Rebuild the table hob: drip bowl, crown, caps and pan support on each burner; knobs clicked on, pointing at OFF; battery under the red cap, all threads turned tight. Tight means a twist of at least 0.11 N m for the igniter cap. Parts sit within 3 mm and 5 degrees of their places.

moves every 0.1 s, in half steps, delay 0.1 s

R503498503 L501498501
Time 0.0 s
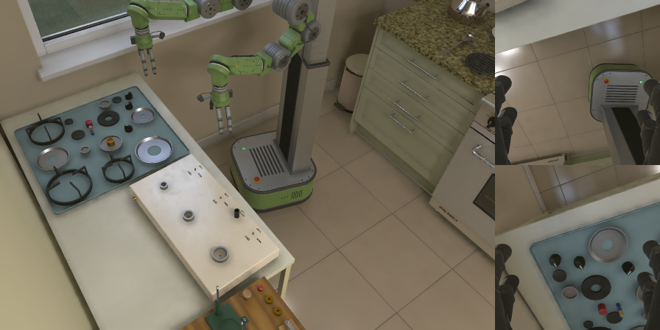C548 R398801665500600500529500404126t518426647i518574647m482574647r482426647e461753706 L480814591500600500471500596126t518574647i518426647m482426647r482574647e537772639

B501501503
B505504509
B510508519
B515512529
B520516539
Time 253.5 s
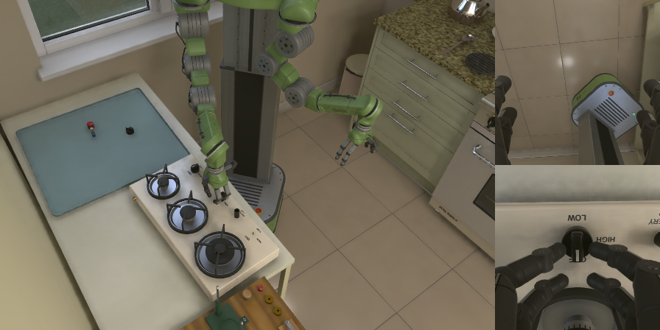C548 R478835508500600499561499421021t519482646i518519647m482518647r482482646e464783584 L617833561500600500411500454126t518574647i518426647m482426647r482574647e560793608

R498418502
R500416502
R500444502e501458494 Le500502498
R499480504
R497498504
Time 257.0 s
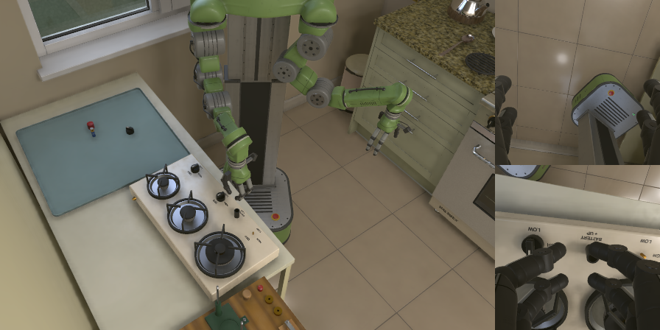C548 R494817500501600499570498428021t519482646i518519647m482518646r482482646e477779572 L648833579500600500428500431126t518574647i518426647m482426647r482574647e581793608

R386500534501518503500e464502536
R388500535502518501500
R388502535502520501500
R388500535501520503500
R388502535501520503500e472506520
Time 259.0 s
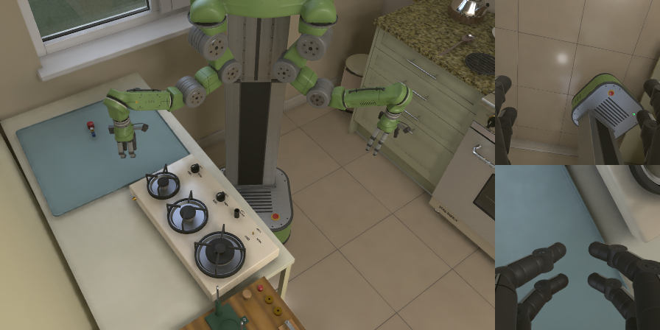C548 R391825555500600500506500400021t519482646i518519647m482518646r482482646e451786597 L648833579500600500428500431126t518574647i518426647m482426647r482574647e581793608

R467528605502518501500
R471528606502518501500
R473528607502516501500
R473528607502516501500
R472528605502516501500e499506520
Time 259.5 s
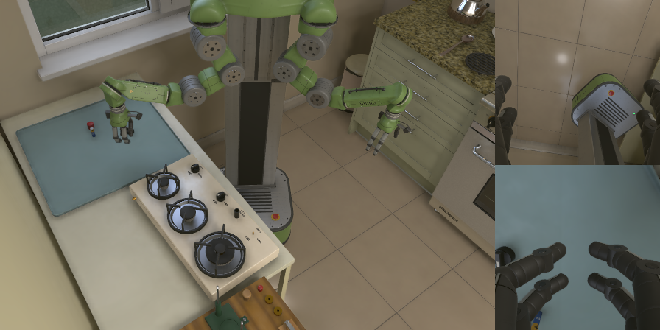C548 R381833583501600499490499401021t519482646i518519647m482518646r482482646e452791605 L648833579500600500428500431126t518574647i518426647m482426647r482574647e581793608

R471528606502516501500
R472528605502514501500
R476524593502512501500
R479520577502510501500
R488512546502506501500
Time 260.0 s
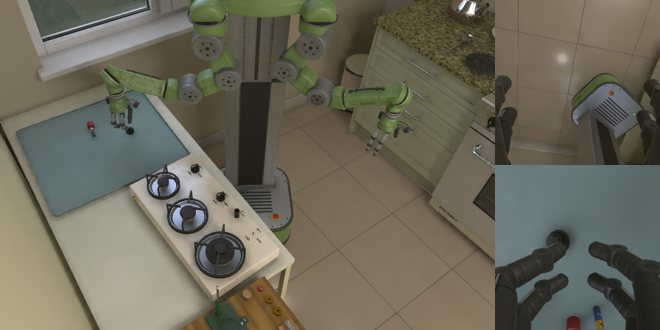C548 R374840610500600499476499403021t519482646i518519647m482518646r482482646e449793610 L648833579500600500428500431126t518574647i518426647m482426647r482574647e581793608

hold
R500498500
hold
hold
hold
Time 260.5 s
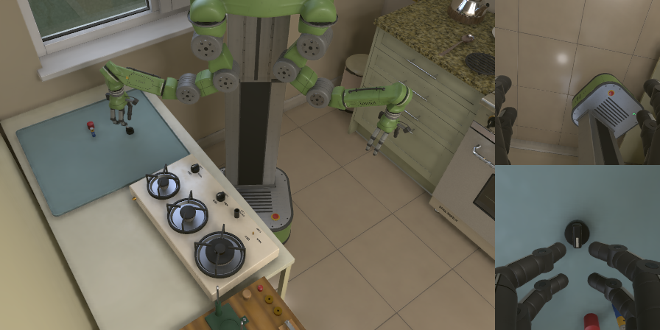C548 R373842616500600500474500403021t519482646i518519647m482518646r482482646e448793611 L648833579500600500428500431126t518574647i518426647m482426647r482574647e581793608

hold
hold
R503500499
hold
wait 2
R499522502
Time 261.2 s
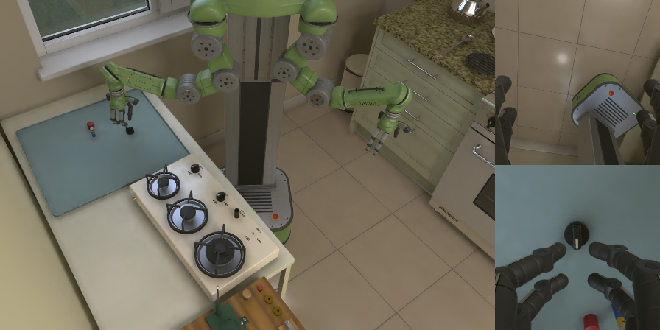C548 R373842616500600500474500403021t519482646i518519647m482518646r482482646e448794611 L648833579500600500428500431126t518574647i518426647m482426647r482574647e581793608

R499544502
R500548500
R500538500
R502520501
R502506501
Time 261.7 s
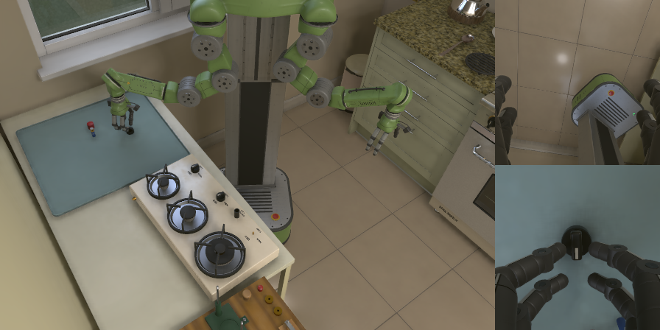C548 R373851616500600500474500403021t519482646i518519647m482518646r482482646e449798611 L648833579500600500428500431126t518574647i518426647m482426647r482574647e581793608

hold
hold
Rt500502500i500497500m500498500r500502500
Rt500505500i500495500m500495500r500504500
Ri500495500r500504500
Rt500505500i500495500m500495500r500504500
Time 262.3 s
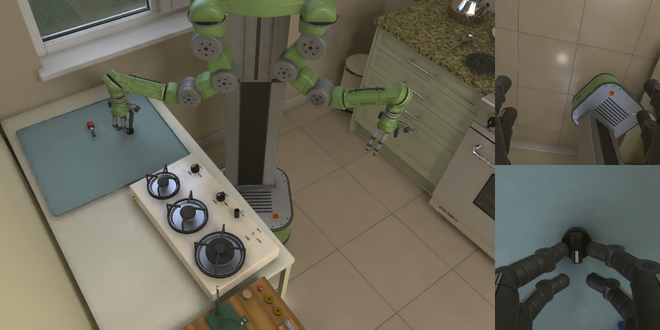C548 R373852616500600500474500403015t519485646i518516647m482516647r482484646e449798611 L648833579500600500428500431126t518574647i518426647m482426647r482574647e581793608

Rt500505500i500495500m500495500r500504500
Rt500505500i500495500m500495500r500504500
Rt500499500i500500499m500495500r500504500
Ri500500499m500495500r500505500
Rm500495500r500505500
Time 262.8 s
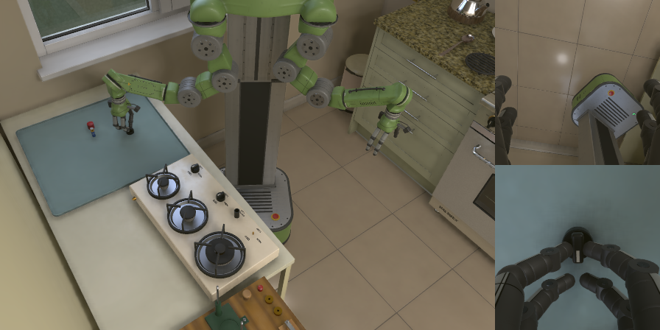C548 R373852616500600500474500403010t519488647i518514647m482509647r482490646e449798611 L648833579500600500428500431126t518574647i518426647m482426647r482574647e581793608

Rm500496500r500505500
Rt500503499i500496499m500497499r500503499
Rt500509497i500488496m500489495r500510495
Rt500514494i500481492m500482490r500517491
Rt500514494i500480491m500481489r500518490
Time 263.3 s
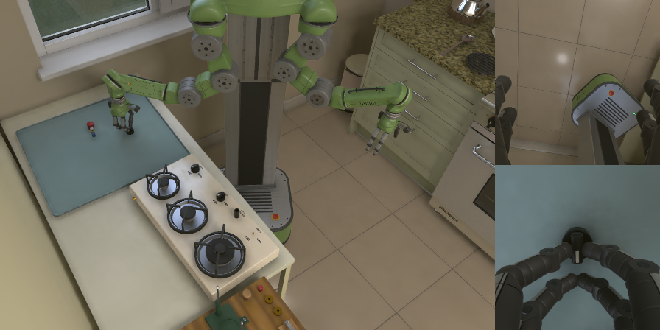C548 R373852616500600500474500403006t519489646i518511646m482505646r482494646e449798611 L648833579500600500428500431126t518574647i518426647m482426647r482574647e581793608

Rt500514494r500518490
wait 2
R500480500
R503458495500498500500
R509446469500496500500
R516446441500494500500
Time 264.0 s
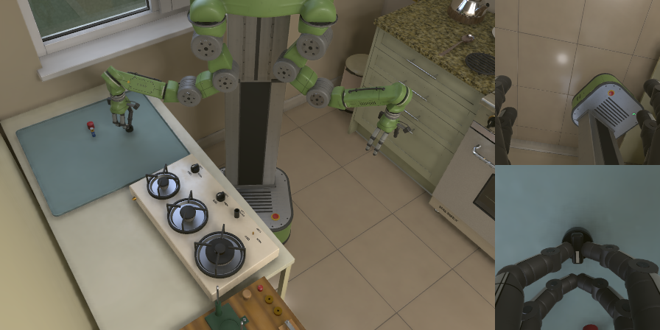C548 R373846615500600500475500403006t519489646i518511646m482505646r482494646e449796611 L648833579500600500428500431126t518574647i518426647m482426647r482574647e581793608

R521452419500492500500
R524462404501490498500
R525466398501490498500e507480481 Le500502500
R525466398498488499500
R525466401498488499500
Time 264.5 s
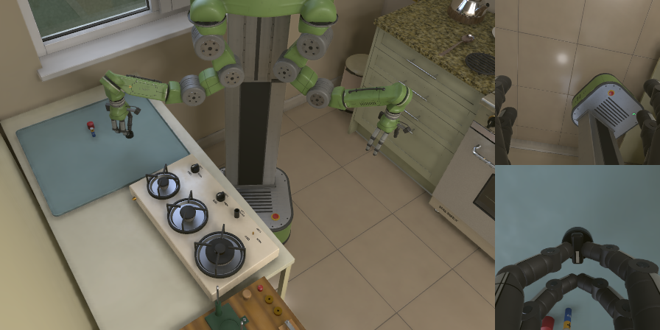C548 R379835591500600501483501401006t519489646i518511646m482505646r482494646e452792607 L648833579500600500428500431126t518574647i518426647m482426647r482574647e581793608

R525466401498488499500
R526466399498488499500
R526466399498486499500
R532466402498486499500
R537464404498486499500
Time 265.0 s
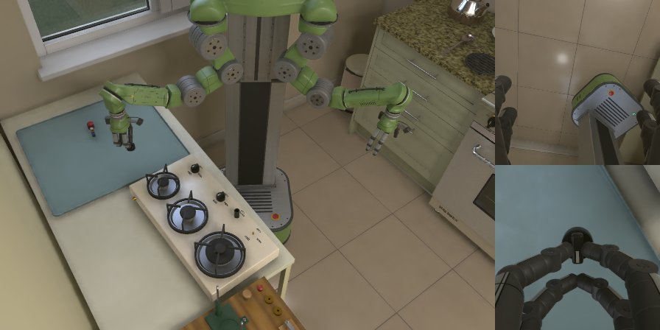C548 R386826564500600501495501400006t519489646i518511646m482505646r482494646e450787600 L648833579500600500428500431126t518574647i518426647m482426647r482574647e581793608

R544462408498486499500
R549462411498486499500
R555464413498486499500
R561468419498484499500
R571478426500484500500
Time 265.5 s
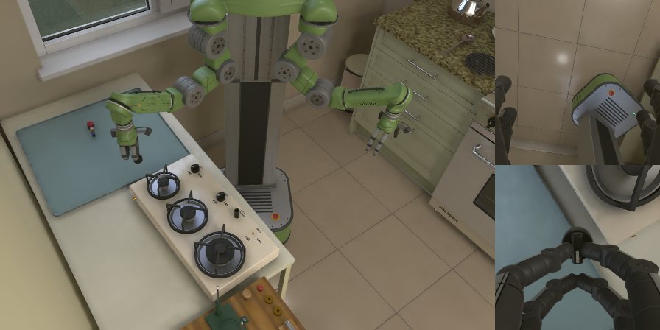C548 R399816539500600501508501400006t519489646i518511646m482505646r482494646e450781591 L648833579500600500428500431126t518574647i518426647m482426647r482574647e581793608

R582488431498486499500
R588496437498486499500
R592500441498484499500
R592500446498484499500
R592498446498486499500
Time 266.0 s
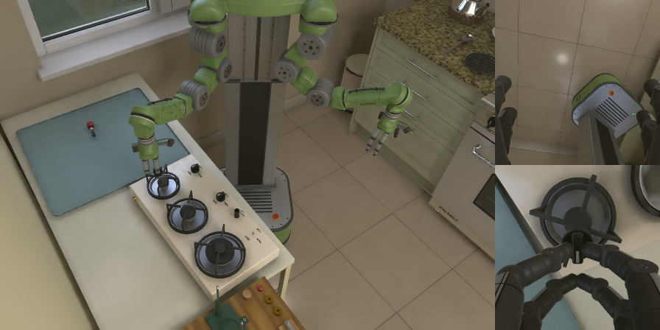C548 R422815521499600501522501403006t519489646i518511646m482505646r482494646e455779585 L648833579500600500428500431126t518574647i518426647m482426647r482574647e581793608

R592498446498486499500
R592500446499484497500
R593498444499484497500
R593498444500486500500e524492461 Le500502500
R592498446500486500500
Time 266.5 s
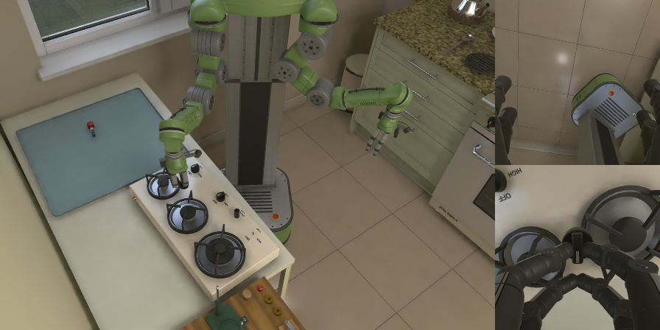C548 R447814506499600501535501406006t519489646i518511646m482505646r482494646e461779577 L648833579500600500428500431126t518574647i518426647m482426647r482574647e581793608

R592498446498486499500
R591498443498486499500
R591498445498486499500
R592498446498488499500
R592498446497488496500
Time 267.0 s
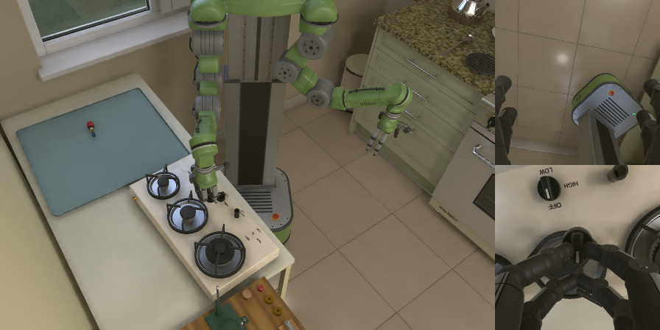C548 R472814491498600502547502412006t519489646i518511646m482505646r482494646e470777564 L648833579500600500428500431126t518574647i518426647m482426647r482574647e581794608

R591498443497488496500
R589498444498488499500
R591498445498488499500
R591500445498488499500
R578506452496490498500
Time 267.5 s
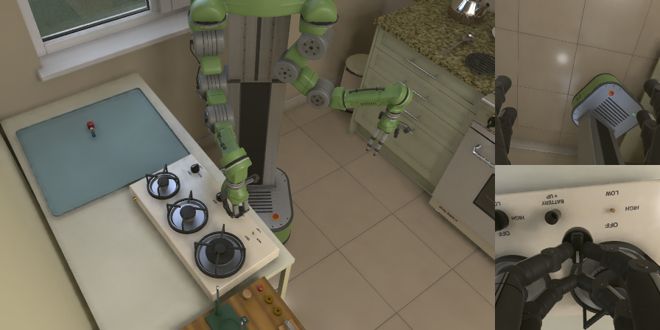C548 R498815476499600502556502417006t519489646i518511646m482505646r482494646e481775548 L649833579500600500428500431126t518574647i518426647m482426647r482574647e581794608

R560510461496492498500
R533508479
hold
hold
hold
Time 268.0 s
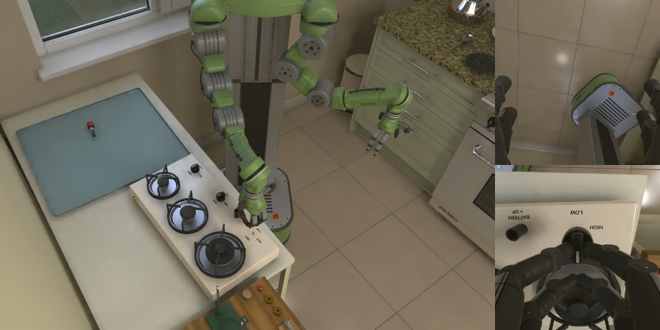C548 R509816469499600501560501420006t519489646i518511646m482505646r482494646e489770541 L649833579500600500428500431126t518574647i518426647m482426647r482574647e581794608

hold
hold
hold
R495498502
hold
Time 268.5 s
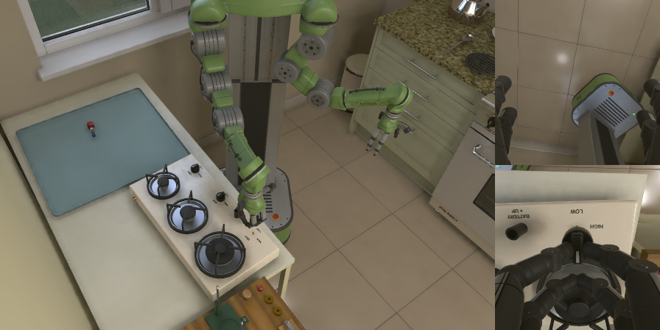C548 R509816468499600501560501420006t519489646i518511646m482505646r482494646e488771541 L649833579500600500428500431126t518574647i518426647m482426647r482574647e581794608

hold
hold
R498520504500498500500
R498544504
R498556504500498500500
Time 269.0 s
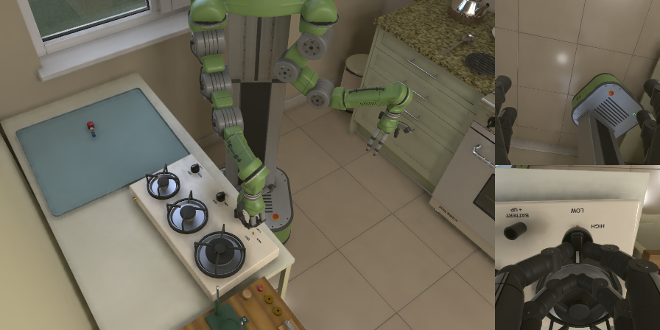C548 R508820469499600501561501421006t519489646i518511646m482505646r482494646e488772541 L649833579500600500428500431126t518574647i518426647m482426647r482574647e581794608

R496552503
R496544503
R498534504
R499524502
R499516502
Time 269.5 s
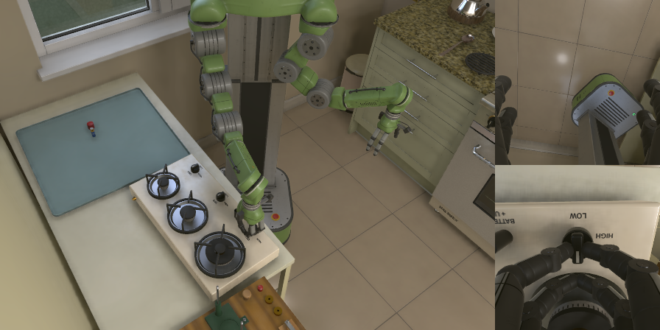C548 R508832469499600501561501421006t519489646i518511646m482505646r482494646e488777542 L649833579500600500428500431126t518574647i518426647m482426647r482574647e581794608

R496514503
R496514503
R498510504
R499502502
hold
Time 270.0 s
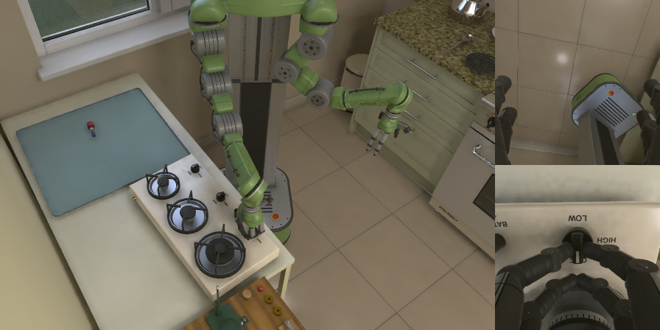C548 R508835469499600501561501421006t519489646i518511646m482505646r482494646e488779543 L649833579500600500428500431126t518574647i518426647m482426647r482574647e581794608

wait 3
R498500504
hold
hold
R498500504500498500500
R498502504500496500500
R498512504
R498522504
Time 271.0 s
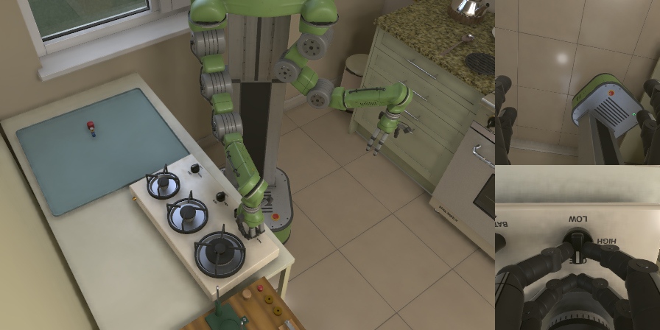C548 R508835469499600501562501422006t519490646i518511646m482505646r482494646e488779543 L649833579500600500428500431126t518574647i518426647m482426647r482574647e581794608

R498532504
R498544504
R498546504
R497550505
hold
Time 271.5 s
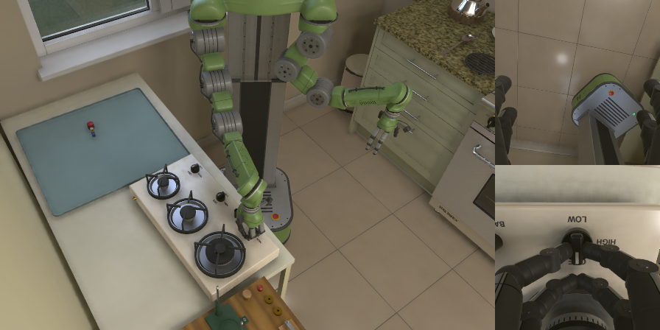C548 R508836469500600500563500422006t519489645i518511645m482505646r482494646e488778541 L648833580500600500428500431126t518574647i518426647m482426647r482574647e581794608

R497546505
R497532505
R497516505
R497506505
R497496505
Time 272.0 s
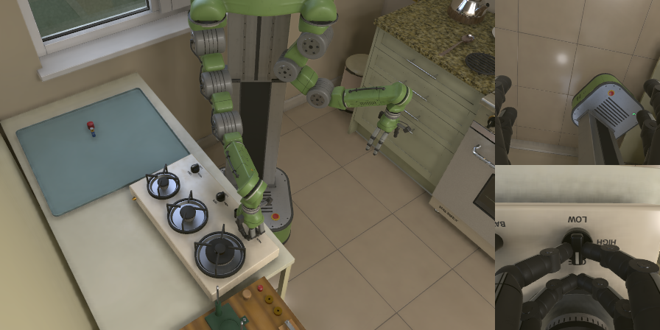C548 R508836468500600501563501422006t518489645i518511645m482505646r482494646e488778542 L649833579500600500428500431126t518574647i518426647m482426647r482574647e581794608

R497494505
R498492504
hold
hold
hold
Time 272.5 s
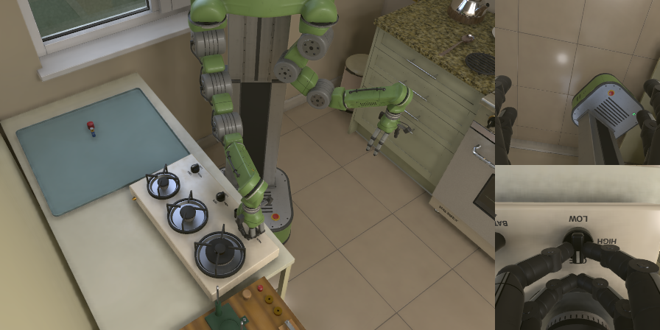C548 R508835469499600501563501422006t519490646i518512646m482505646r482494646e488779542 L649833579500600500428500431126t518574647i518426647m482426647r482574647e581794608

Rt500507497i500489496m500490496r500509496
Rt500500499i500499500m500499500r500501500
Rt500499500i500501500m500501500r500499500
R498496504t500499500i500501500m500501500r500499500
Rt500498500i500502499m500502499r500498499
Ri500502499m500502499r500498499
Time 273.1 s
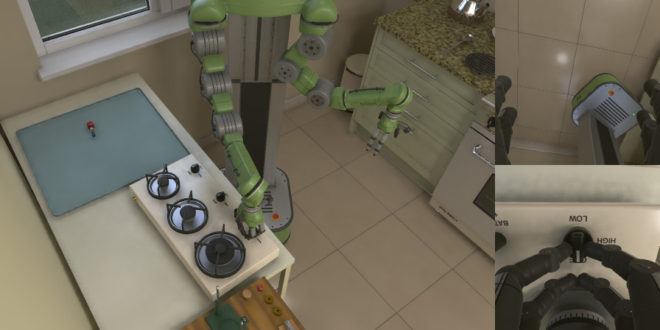C548 R508835469499600501563501422011t519488647i518514647m482507647r482492646e488779543 L649833579500600500428500431126t518574647i518426647m482426647r482574647e581794608

Rt500494500i500507499m500511500r500491500
Ri500506500r500491501
Ri500503501m500509501r500492501
hold
Ri500499500
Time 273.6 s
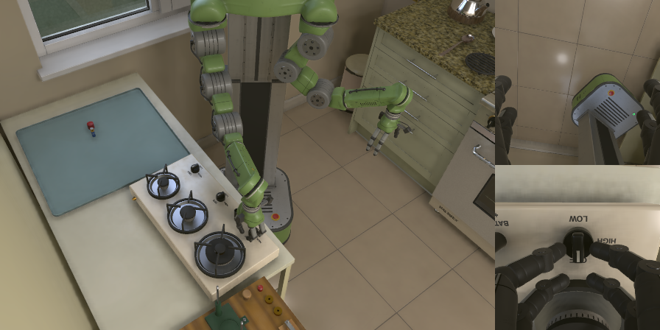C548 R508835469499600501563501422022t519482647i518520647m482517647r482483646e488779543 L649833579500600500428500431126t518574647i518426647m482426647r482574647e581794608

hold
hold
R498468504t500498500i500502500m500503500r500498500
R496436504i500502500
R479420514r500498500
R456428529
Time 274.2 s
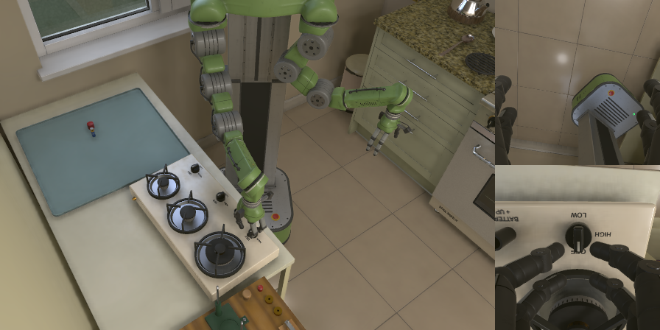C548 R508826469499600500563501422025t519480647i518521647m482520647r482480647e488777542 L649833579500600500428500431126t518574647i518426647m482426647r482574647e581794608

R430454545
R410482558
R401498564
R400500566
R400502566
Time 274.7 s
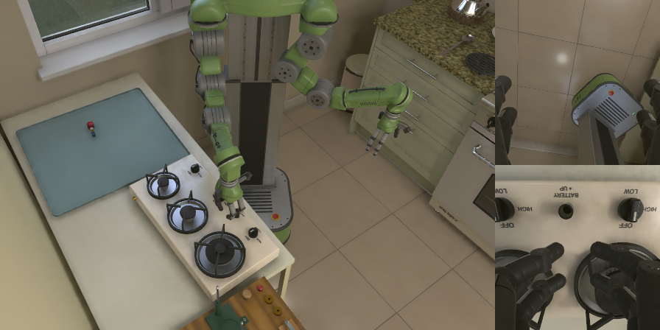C548 R488818482500600499563500422025t519480647i518521646m482521647r482479647e478781553 L648833579500600500428500431126t518574647i518426647m482426647r482574647e581794608

R400502566
R402502565
R400502564
R400502564
R400502566
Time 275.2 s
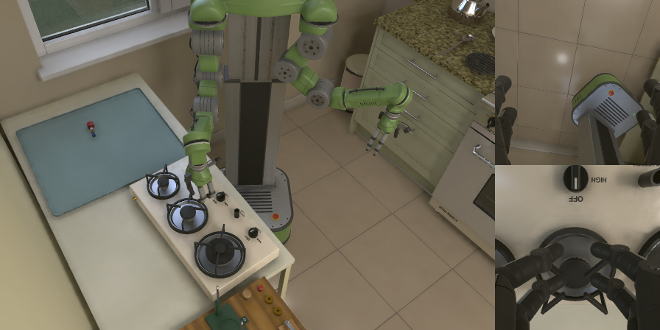C548 R462818499500600500563500422025t519479647i518521646m482521647r482479647e467784569 L648833579500600500428500431126t518574647i518426647m482426647r482574647e581794608

R400502566502500501500
R400500566
R401502564
R402502565
R402502565
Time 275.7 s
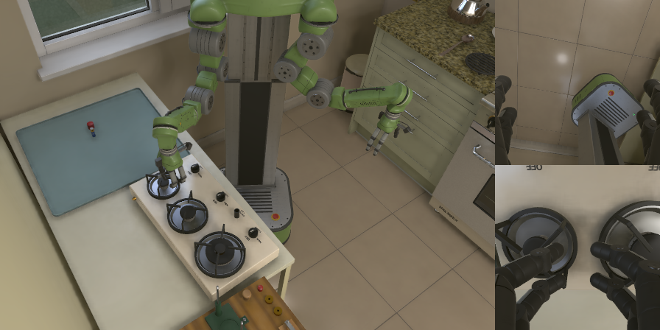C548 R436818515500600500563500422025t519479647i518521646m482521647r482479647e460783582 L648833579500600500428500431126t518574647i518426647m482426647r482574647e581794608

R402500565e480486530 Le500502500
R401500567
R403502568
R408504572
R411506574
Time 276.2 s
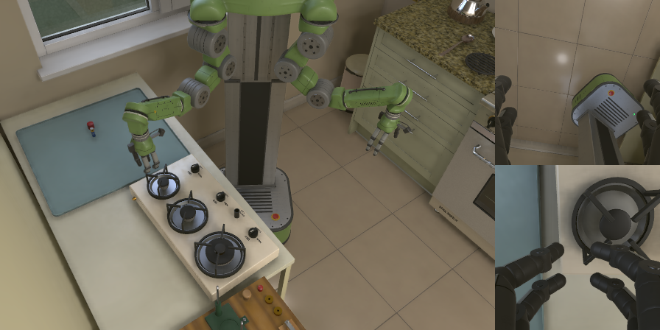C548 R410819532500600500563500422025t519480647i518521646m482521647r482479647e455781590 L648833579500600500428500431126t518574647i518426647m482426647r482574647e581794608

R414512578
R417518579
R419520580500500500500
R419522580
R419522580
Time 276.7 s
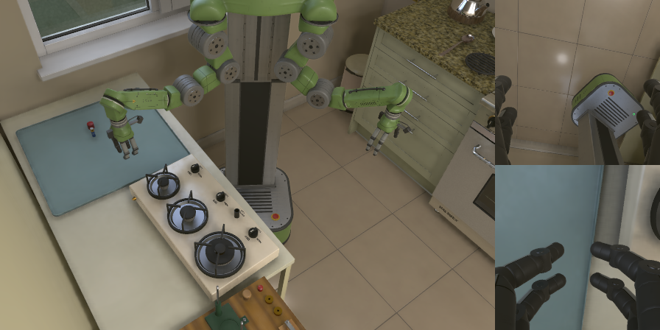C548 R388822553501600500563499422025t519479647i518521646m482521647r482479647e449782595 L648833579500600500428500431126t518574647i518426647m482426647r482574647e581794608

R419522580
R419522580
R420522578
R422522579
R421520581
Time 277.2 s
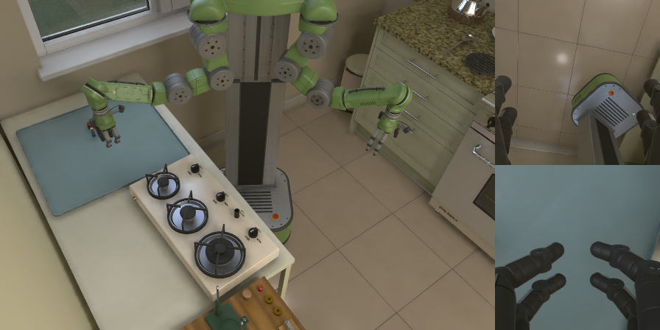C548 R367829574501600500563499422025t519479647i518521646m482521647r482479647e438784598 L648833579500600500428500431126t518574647i518426647m482426647r482574647e581794608

R419520580
R420520578
R420522578
R421520577
R429518570
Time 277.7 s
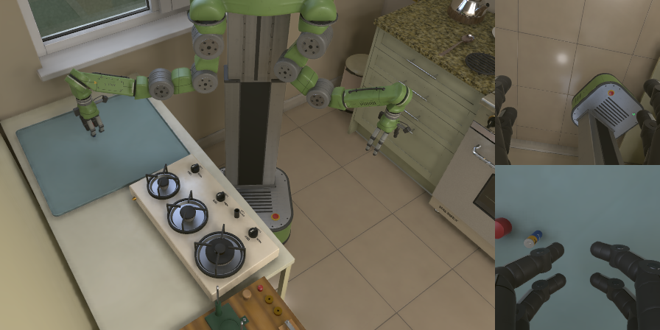C548 R345835595501600500563499422025t519479647i518521646m482521647r482479647e422782604 L648833579500600500428500431126t518574647i518426647m482426647r482574647e581794608

R443514556
R468508533
R488500510
hold
hold
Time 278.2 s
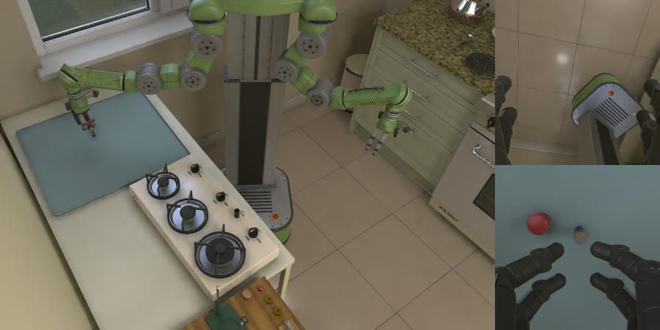C548 R335838605501600500563499422025t519479647i518521646m482521647r482479647e411779608 L648833579500600500428500431126t518574647i518426647m482426647r482574647e581794608

R503498499
hold
R502512501
R503536499
R504548497
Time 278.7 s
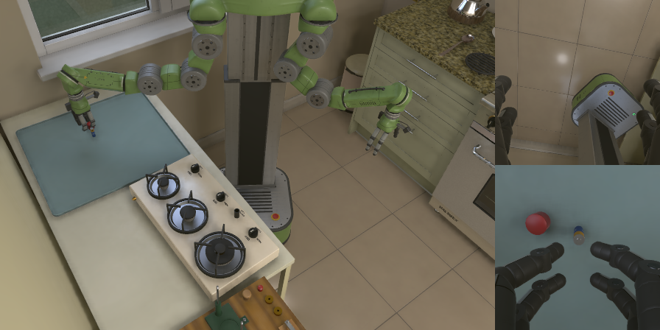C548 R335840605500600500563500422025t519479647i518521646m482521647r482479647e412780608 L648833579500600500428500431126t518574647i518426647m482426647r482574647e581794608

R501542498
R500526500
R502512501
R504502502
hold
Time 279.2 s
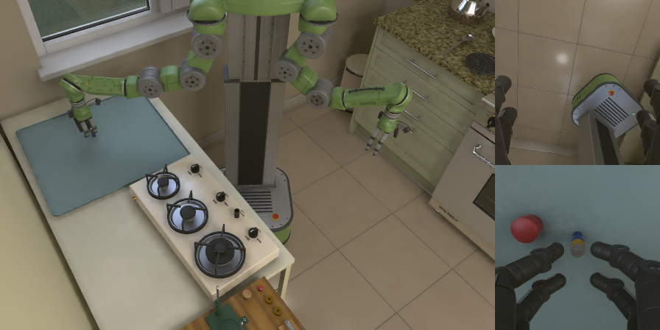C548 R335848604500600500563500422025t519479647i518521646m482521647r482479647e412783608 L648833579500600500428500431126t518574647i518426647m482426647r482574647e581794608

hold
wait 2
R503498499
R504496500
hold
hold
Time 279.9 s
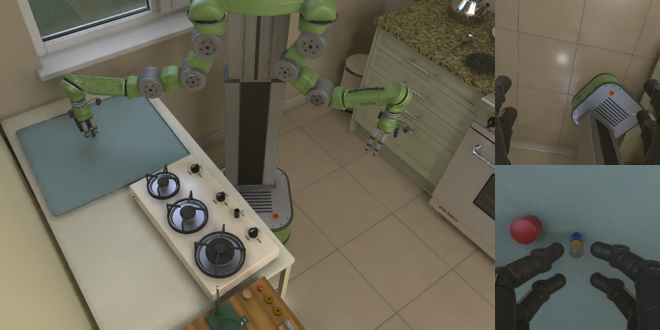C548 R335847604500600500563500422025t519479647i518521646m482521647r482479647e412783608 L648833579500600500428500431126t518574647i518426647m482426647r482574647e581794608

hold
Rt500505500i500495500m500495500r500505500
hold
Rt500505500i500495500m500495500r500505500
Rt500505500i500495500m500494500r500505500
Rt500505500i500495500m500495500r500505500
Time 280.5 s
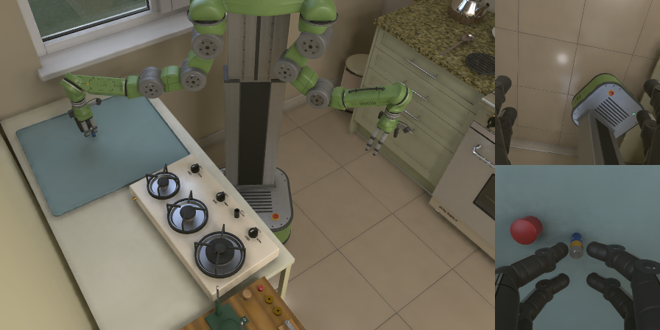C548 R335847604500600500563500422016t519484647i518517647m482517647r482484647e412783608 L648833579500600500428500431126t518574647i518426647m482426647r482574647e581794608

Rt500505500i500495500m500494500r500505500
Rt500500499i500500499m500494500r500505500
Rm500494500r500505500
Rm500494500r500505500
Rr500505500
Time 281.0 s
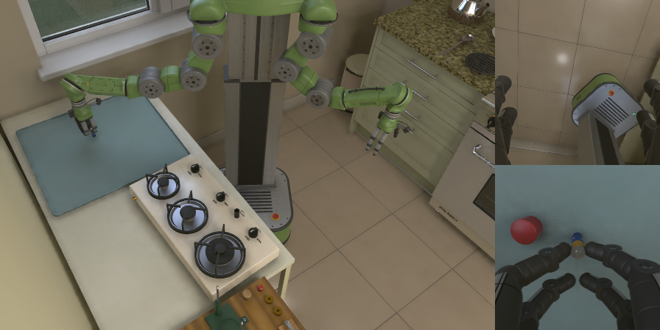C548 R335847604500600500563500422012t519487646i518515646m482508647r482491647e412783608 L648833579500600500428500431126t518574647i518426647m482426647r482574647e581794608

Rt500509497i500487496m500488494r500512494
Rt500518492i500475488m500476485r500524485
Rt500524488i500467481m500468477r500532478
hold
Ri500467481m500469478
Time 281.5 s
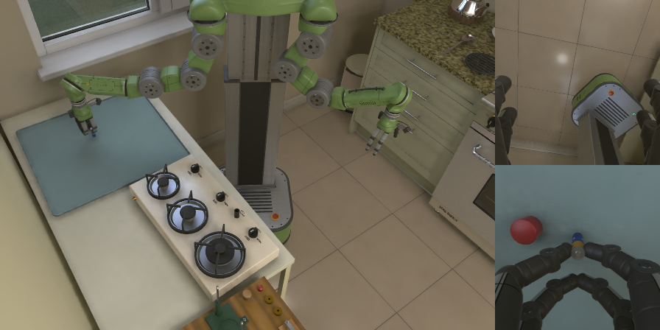C548 R335847604500600500563500422007t519489646i518513646m482504646r482495646e412783608 L648833579500600500428500431126t518574647i518426647m482426647r482574647e581794608

Rt500522488m500469479
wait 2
R503478499
R507456495
R524446474
R544446453
R560452434
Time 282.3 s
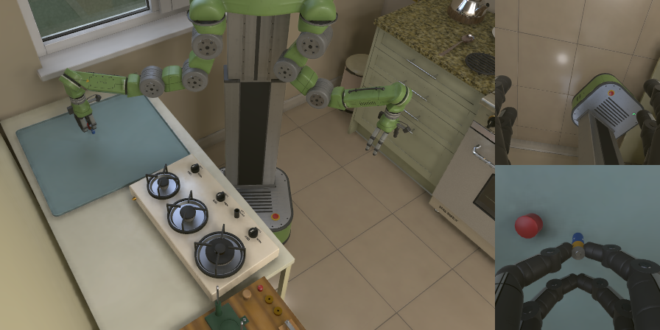C548 R337840602500600500563500422007t519490646i518513646m482504646r482495646e414782607 L648833579500600500428500431126t518574647i518426647m482426647r482574647e581794608

R568462422
R573468418
R573468418
R573470418
R572470420
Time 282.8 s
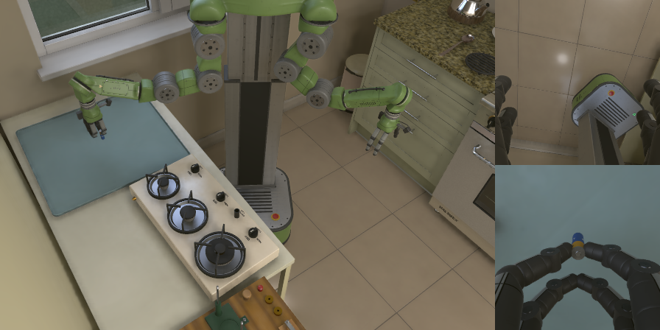C548 R355830582499600500563501422007t519490646i518513646m482504646r482495646e428784600 L648833579500600500428501431126t518574647i518426647m482426647r482574647e581794608

R574468421
R573468418
R573470418
R573468418
R572468420
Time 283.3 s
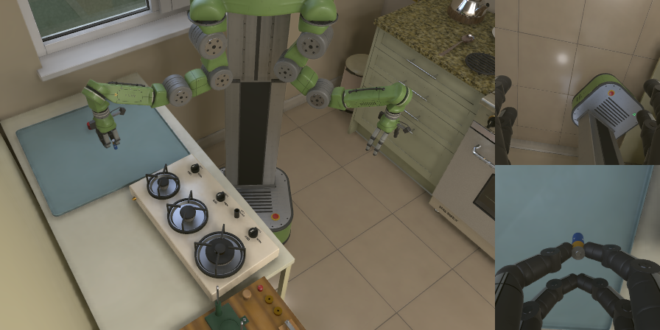C548 R373822561499600500563501422007t519490646i518513646m482504646r482495646e439782594 L648833579500600500428500431126t518574647i518426647m482426647r482574647e581794608

R572470420
R572470420
R572468420
R571470422
R574474423
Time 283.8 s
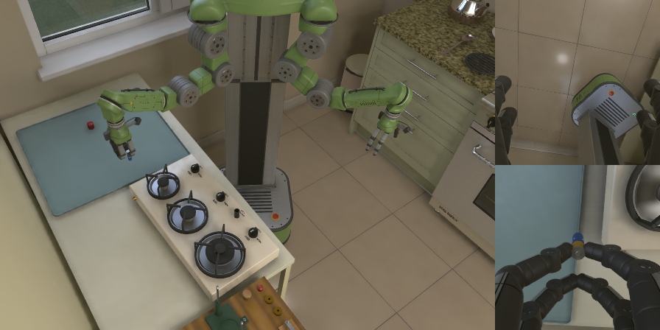C548 R393813539499600500563501422007t519490646i518513646m482504646r482495646e446778588 L648833579500600500428500431126t518574647i518426647m482426647r482574647e581794608

R581482429
R587492434
R591496440
R595498445
R599498451
